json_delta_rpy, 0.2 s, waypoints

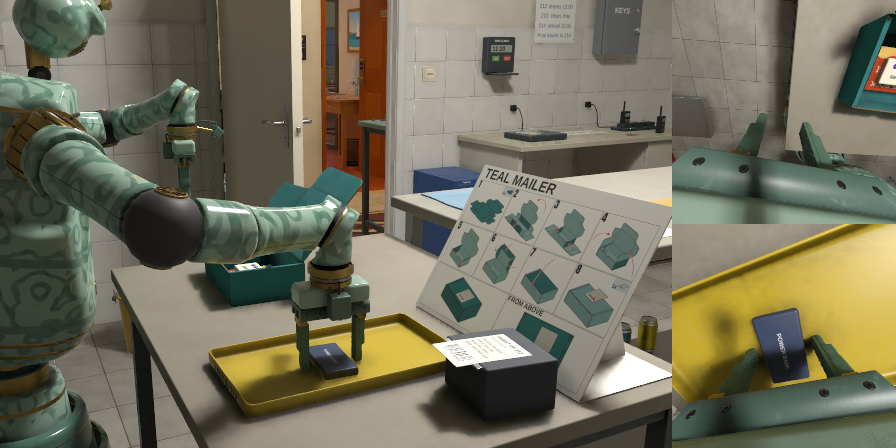R 445 -434 18, 0 1 -100, 100 -10 0, 76. L 404 250 162, -1 1 -100, -17 -98 0, 46. Base. Camera 13 -1315 478, 44 87 -25, 89 -45 0

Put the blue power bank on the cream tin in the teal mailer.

{"right": {"position": {"x": 0.1, "y": 0.0, "z": 0.1}, "grip": 0.67}, "left": {"position": {"x": 0.6, "y": -0.1, "z": -0.1}, "rotation": {"roll": 0.3, "pitch": -0.2, "yaw": 0.2}}, "base": {"forward": -0.2, "left": 0.0, "turn_left": 0.0}}
